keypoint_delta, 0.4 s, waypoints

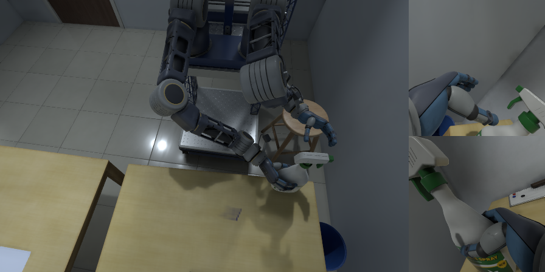R 293 719 227, 98 17 -13, -13 -3 -99, 50, tips 9 7 104, 17 69 105, 3 70 105, -11 70 102. L 370 621 321, -13 5 -99, -99 1 13, 74, tips 13 4 105, 17 -82 105, 3 -83 105, -11 -83 102. Camera 857, -2 87 48, 100 3 0

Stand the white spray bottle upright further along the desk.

R494499500498499485502500514t507532493i499483497m501489498r500495500 L500500500t500501500i500500500m500500500r500500500
